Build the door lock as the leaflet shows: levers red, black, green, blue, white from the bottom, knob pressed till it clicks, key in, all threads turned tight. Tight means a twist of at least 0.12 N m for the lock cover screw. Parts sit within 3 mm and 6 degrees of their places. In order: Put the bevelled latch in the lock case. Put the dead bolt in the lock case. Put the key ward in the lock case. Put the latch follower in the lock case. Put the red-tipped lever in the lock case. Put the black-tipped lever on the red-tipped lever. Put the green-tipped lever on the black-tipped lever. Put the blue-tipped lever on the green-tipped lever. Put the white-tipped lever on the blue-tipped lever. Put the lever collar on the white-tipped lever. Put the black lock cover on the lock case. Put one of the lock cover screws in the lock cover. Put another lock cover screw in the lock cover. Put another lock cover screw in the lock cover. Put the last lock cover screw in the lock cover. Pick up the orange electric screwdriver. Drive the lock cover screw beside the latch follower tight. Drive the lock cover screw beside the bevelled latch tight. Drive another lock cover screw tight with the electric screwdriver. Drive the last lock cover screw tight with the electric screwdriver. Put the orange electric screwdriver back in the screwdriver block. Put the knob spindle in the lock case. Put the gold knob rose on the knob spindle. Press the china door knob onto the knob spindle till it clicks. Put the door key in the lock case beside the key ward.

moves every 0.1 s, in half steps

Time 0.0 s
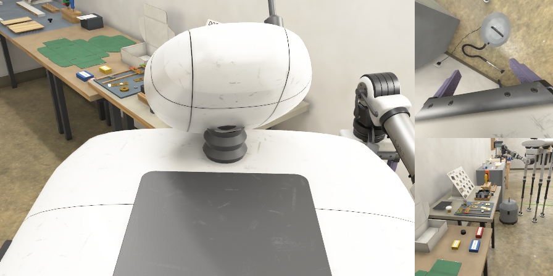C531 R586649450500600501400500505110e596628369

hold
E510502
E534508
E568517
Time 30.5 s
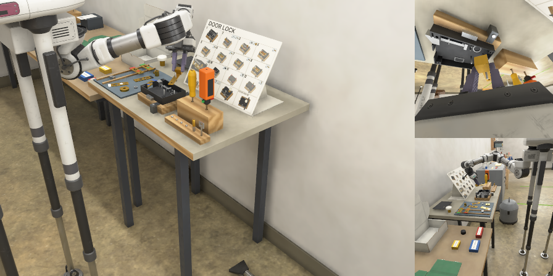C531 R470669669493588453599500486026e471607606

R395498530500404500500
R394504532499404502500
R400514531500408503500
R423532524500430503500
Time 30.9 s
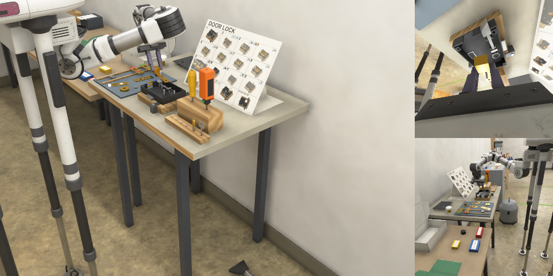C531 R449671675525588459586500551026e470605616

R452546516500456500500
R478544508500480500500
R493532502
R498516499
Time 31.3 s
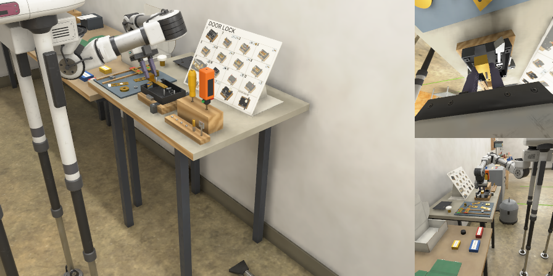C531 R444679677530588463578500563026e471609622

hold
hold
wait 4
R499500502
hold
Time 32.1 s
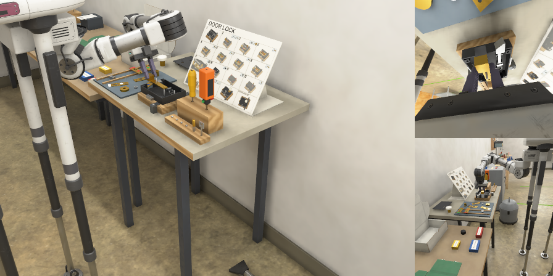C531 R444679677530588463578500562026e471609622

R499504502
R499508502
R499510502
R500512500
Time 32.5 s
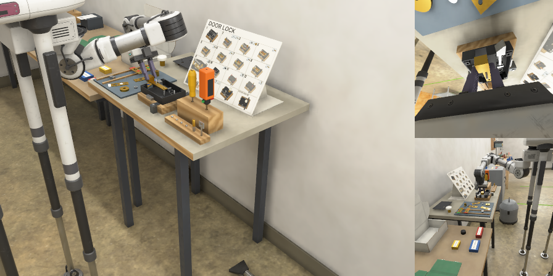C531 R444681677530588463578500562026e471610623

R500512500e499500504
R500512500e495490506
Re495488503
hold
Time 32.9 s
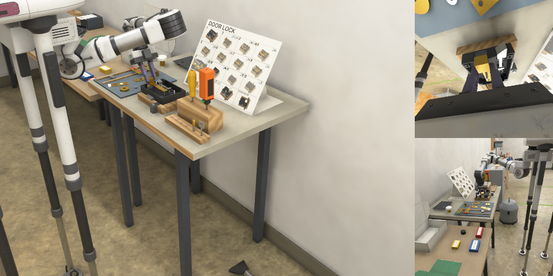C531 R444682677530588463578499562026e471609624

R500502500
hold
R500504500
R500512500
R500520500499500502500
R500530500
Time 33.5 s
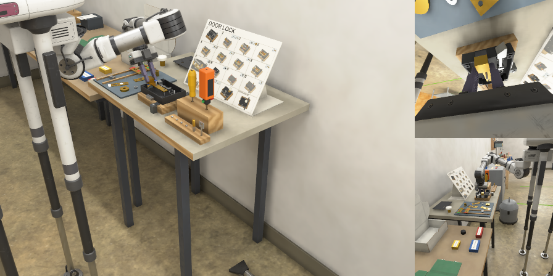C531 R444683677531587463578499562026e471609624

R500538500
R500532500
R499514502
hold
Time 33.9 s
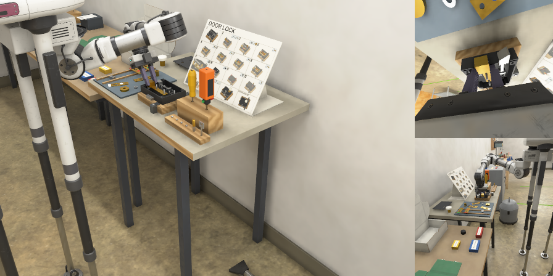C531 R444687677530587462578500562026e471611625

hold
R499500502
R500488500
R500474500
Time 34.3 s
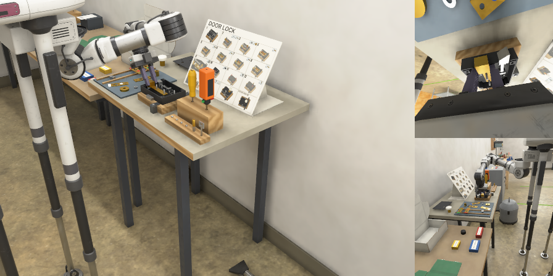C531 R444686677530588462578500562026e471610624

R500464500
R501464498498500499500
R501468498
hold
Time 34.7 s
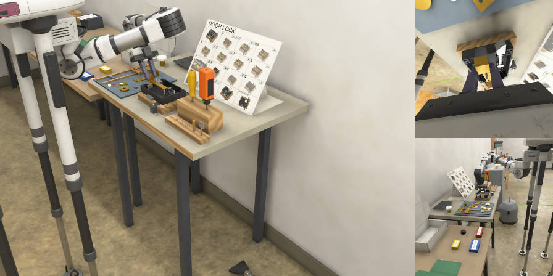C531 R444679677530588462578500562026e470607623

R500498500
hold
hold
hold
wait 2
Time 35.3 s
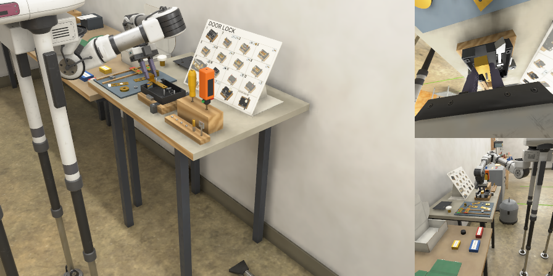C531 R444679677530587462578500562026e470606623

R500484500
R503466500
R526454493
R552456482
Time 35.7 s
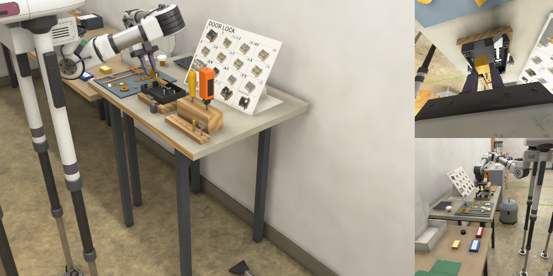C531 R446673676530587462578500563026e470604620

R577478473
R590504469
R594520467
R594522467501500498500
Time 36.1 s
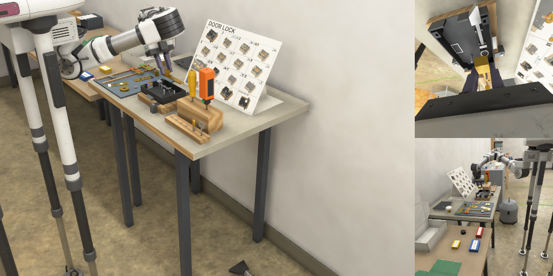C531 R464672670530587462578501562026e470604607

R594522467
R596522468
R593528469
R586536471
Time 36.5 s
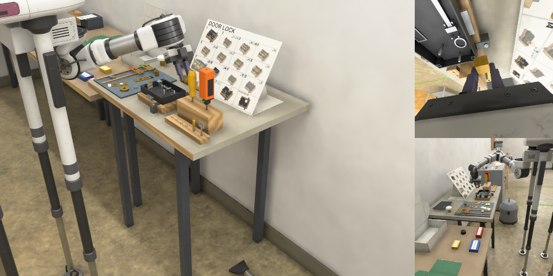C531 R484677663530588462578500562026e470607597

R570554476
R552568482
R530566491503498500500
R512552497
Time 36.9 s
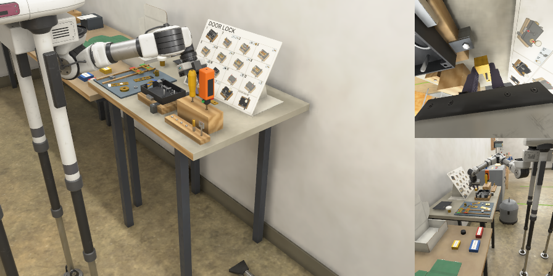C531 R495690659530588462578500562026e472614594

R502536501
R499528502
R499520502
R498516499
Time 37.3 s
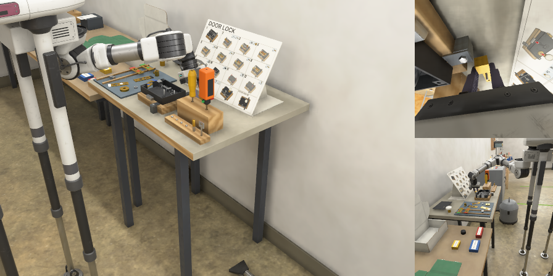C531 R496696659530588463578499563026e472617595

R500508500
hold
R499500502
hold
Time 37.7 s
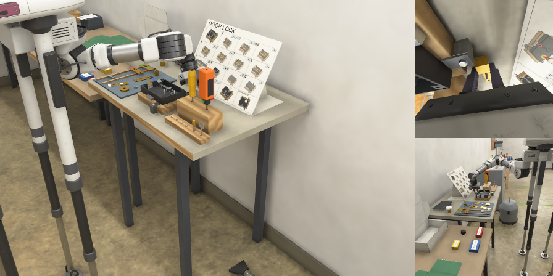C531 R496698659531588463578499563026e473618595

hold
hold
R500500500500500500515
hold
hold
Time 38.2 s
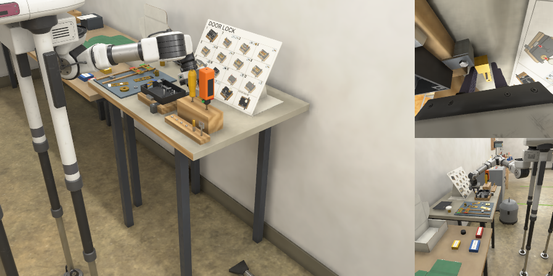C531 R496698659531588463578499563039e473618595

hold
hold
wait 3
R498490499
R498480499
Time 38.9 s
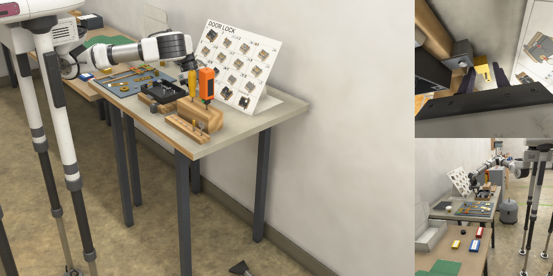C531 R496698659531588463578499563040e473618595

R498466499
R498462499e496488492
R500470500e497490495
R500482500
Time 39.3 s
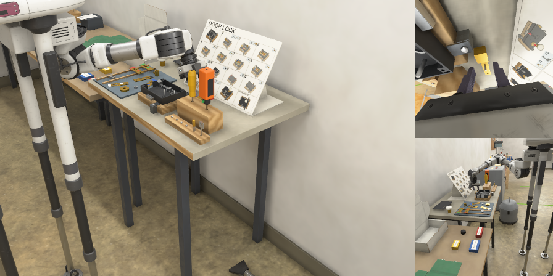C531 R496690659531588463578499563041e472615594

R501490498
hold
hold
hold
hold
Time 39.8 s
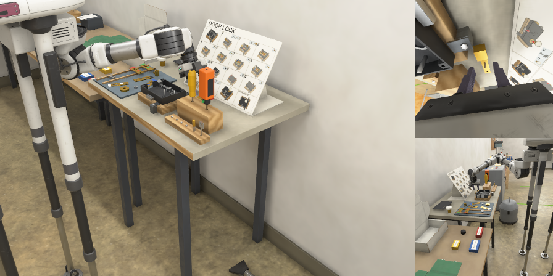C531 R496689659531588463578499563041e471614594

R500498500513500510496
R500496500526500523500
R499492502546502539500
R498492503558500546500
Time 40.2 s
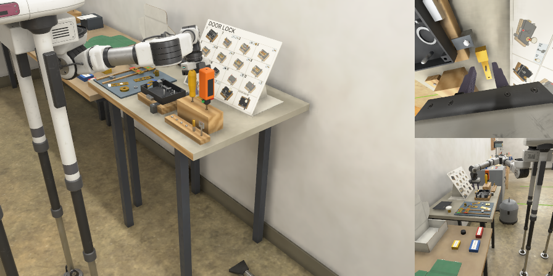C531 R496688659512598484578500562037e470617584

R500502503545500533500
R500516500520500516500
R499516502
R500508500502500501500
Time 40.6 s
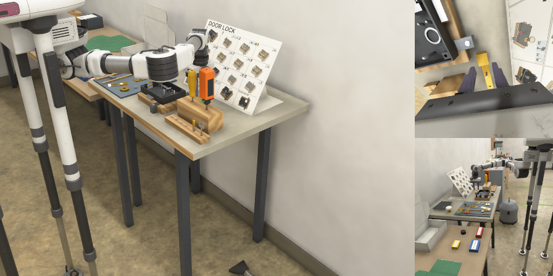C531 R496690659501600499578500562037e467626574

hold
hold
hold
R501516498
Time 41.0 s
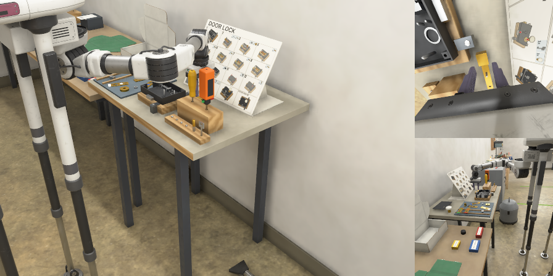C531 R496690659501600500578499562037e467626573

R501532496499500502500
R502538497
R500532500
R500524500
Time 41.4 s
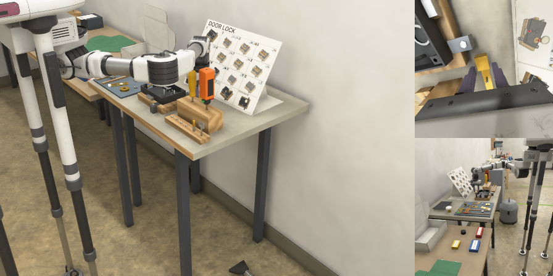C531 R496697659500600499578500562037e467629573

R500516500
hold
hold
R500500500
R500500500502500501464
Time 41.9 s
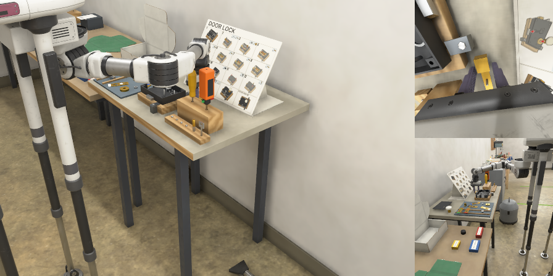C531 R496699659500600499578500562037e468630574

hold
hold
hold
hold
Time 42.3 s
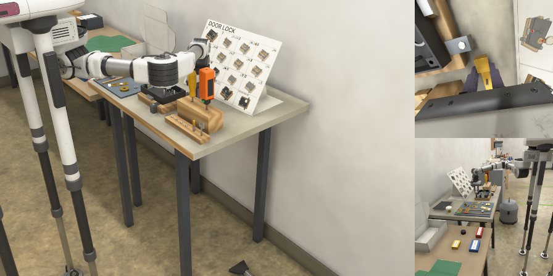C531 R496699659500600500578500562026e467630573

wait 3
R500484500
R498464499
R493432502
R482410506e496458502
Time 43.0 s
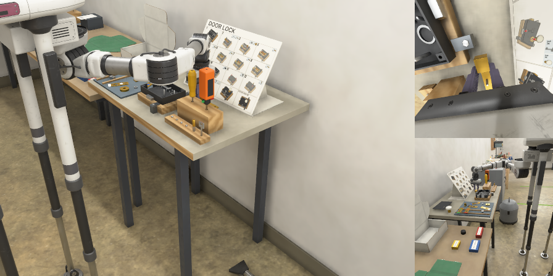C531 R495692659500600500578500562026e467627573

R454408517e496458505
R423424527
R399452535
R388472539
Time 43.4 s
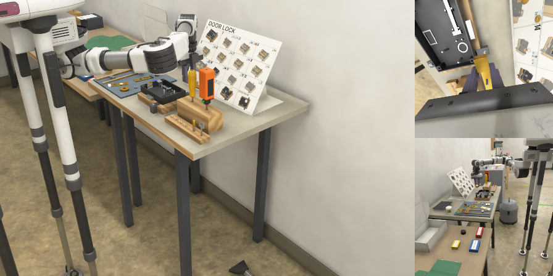C531 R481676664500600500578500562026e466619574

R384484541
R384486541
R384490541
R389498538
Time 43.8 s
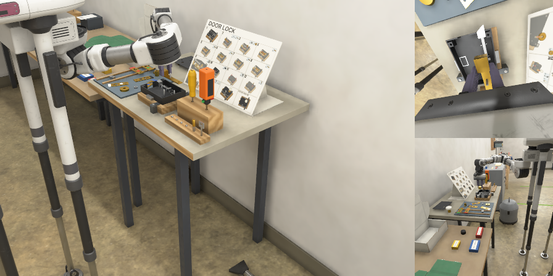C531 R457673673500600500578500562026e469614583

R417518529
R447536519
R475538509
R492528504
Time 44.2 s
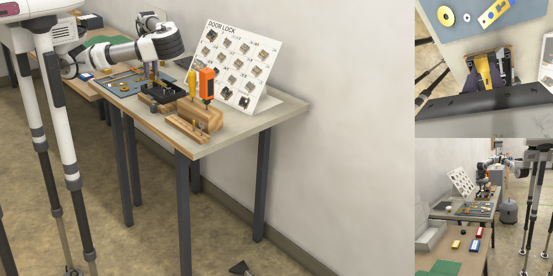C531 R444679677500600500578500562026e471614591

R500514500
hold
hold
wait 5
R503500500
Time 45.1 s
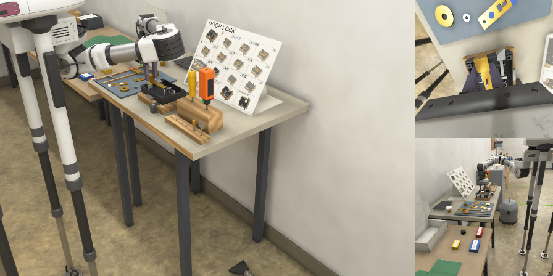C531 R444681677500600501578500562026e471615591

R503502500
R503506500
R500508500
R500510500
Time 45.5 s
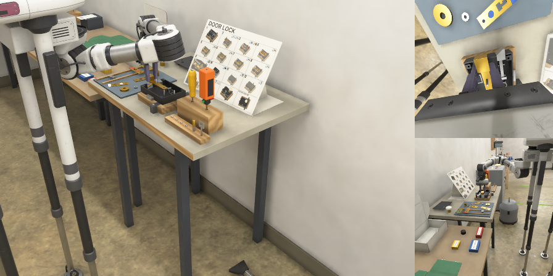C531 R445682677500600501578500562026e471616591

R500512500
R500512500
R500508500500498500500
hold
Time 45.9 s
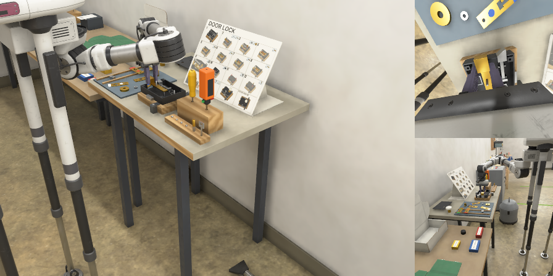C531 R445684677500600500578500563026e472616591

hold
R500510500
R499520502
R499528502
R500536500
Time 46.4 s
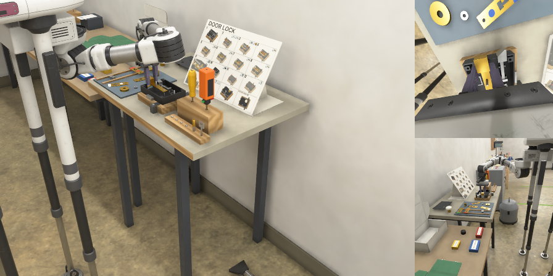C531 R445684677501600501578498563026e472617591

R500536500
R500514500
R499502502
hold
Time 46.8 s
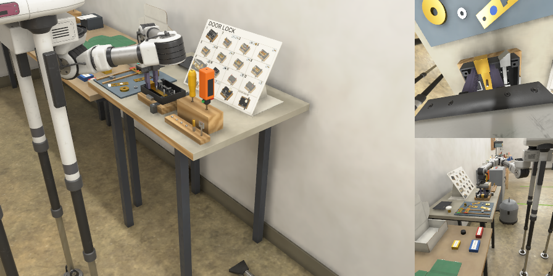C531 R445690677500600500578500563026e472619592

hold
hold
R500498500500500500510
R500498500500500500506
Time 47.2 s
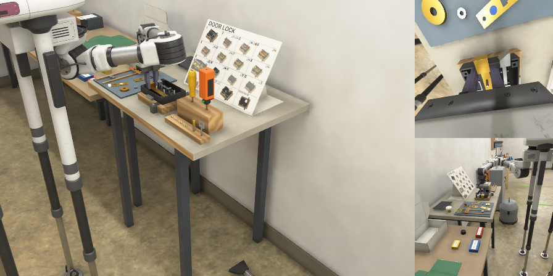C531 R445690677500600500578500563026e472619592

hold
hold
R500500500
hold
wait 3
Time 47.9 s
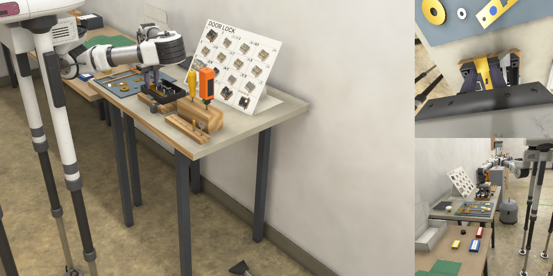C531 R445690677500600500578500563032e472619592

R500484500
R498464503500498500505
R487442513500484500500
R469434527500466500500
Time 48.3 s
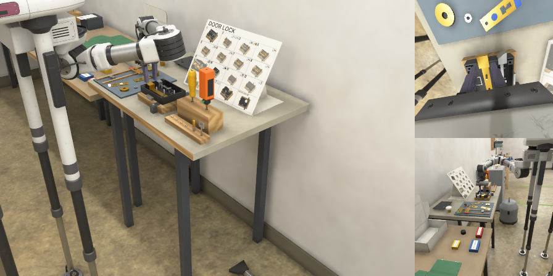C531 R443681679500600500573500569032e472616593

R441452550500438500500
R416480569500416500500
R404500580499404502500
R403506582499400502500
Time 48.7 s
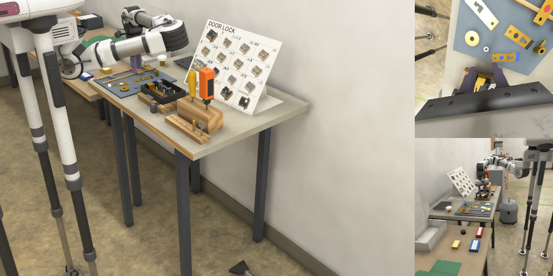C531 R425677693500600499521501598037e473615613

R402508580502398501500
R402510580502400501500
R402512580502402501500
R404516580502404501500
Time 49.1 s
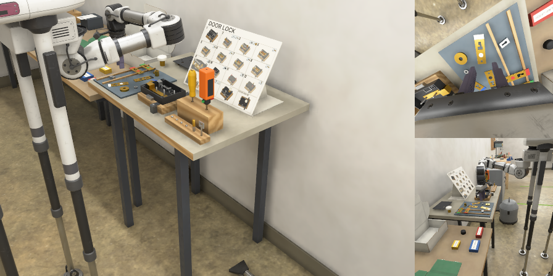C531 R405679710500600500451500587037e469619642

R421530565502418501500
R443544547502436501500
R470546525502464501500
R490536510
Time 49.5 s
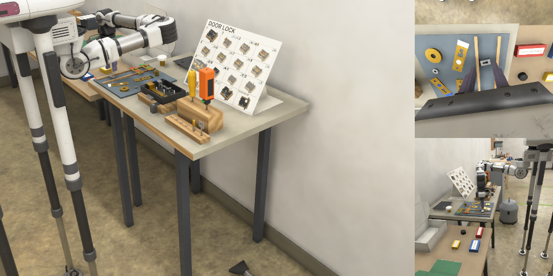C531 R394687719500600500421500562037e462624658

R499518502
R500506500500500500500
hold
hold
hold
